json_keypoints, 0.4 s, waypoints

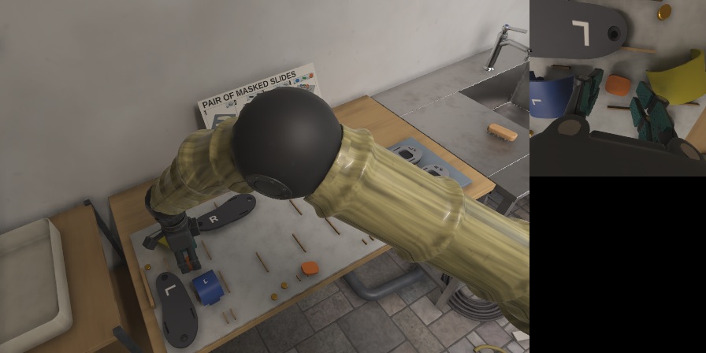R 836 -221 48, 0 0 -100, 67 -74 0, 56. Base. Camera 392 133 853, 33 -62 -71, -91 -41 -7
{"arm": {"points": [835.9, -221.5, 168.4, 810.3, -192.9, 48.4, 861.5, -249.7, 48.3]}, "base": [0.0, 0.0, 0.000]}

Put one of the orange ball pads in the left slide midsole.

{"arm": {"points": [835.8, -221.5, 150.4, 815.8, -199.3, 30.4, 855.9, -243.3, 30.4]}, "base": [-0.4, 0.0, 0.000]}
